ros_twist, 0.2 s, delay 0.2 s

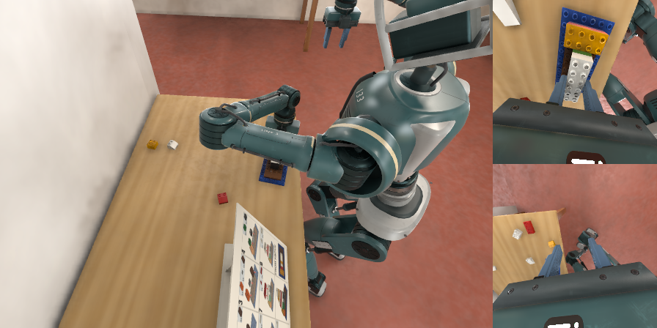R 360 -299 308, 1 0 -100, -72 -70 0, 50. L 308 85 85, -8 18 -98, -90 -45 -1, 30. Base. Camera 1 650 815, 38 -48 -79, -77 -64 2

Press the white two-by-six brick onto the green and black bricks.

right_twist: {linear: {x: 0.000, y: 0.000, z: 0.000}, angular: {x: 0.00, y: 0.00, z: 0.00}}
right_gripper: {position: 0.050}
left_twist: {linear: {x: 0.000, y: 0.000, z: 0.000}, angular: {x: 0.00, y: 0.00, z: 0.00}}
left_gripper: {position: 0.052}
cmd_vel: {linear: {x: 0.000, y: 0.000}, angular: {z: 0.00}}
